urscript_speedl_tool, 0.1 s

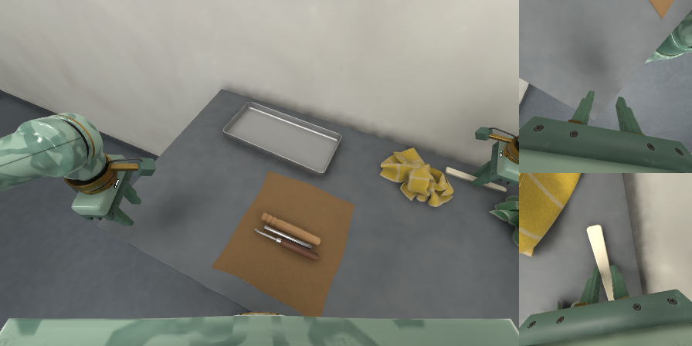R 610 543 362, 5 99 11, 47 -12 88, 18. L -274 453 220, 0 100 0, -3 0 -100, 40. Base. Head 0 55. Camera 1419, 0 82 57, 100 0 0

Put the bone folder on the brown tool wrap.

speedl(in_tool([0.002, -0.003, -0.016, 0.00, 0.00, 0.00]), a=5) # right
rq_move(226) # right
speedl(in_tool([0.000, 0.000, 0.000, 0.00, 0.00, 0.00]), a=5) # left
rq_move(163) # left
set_base([0.000, 0.000, 0.00])
set_head([0.00, 0.00])
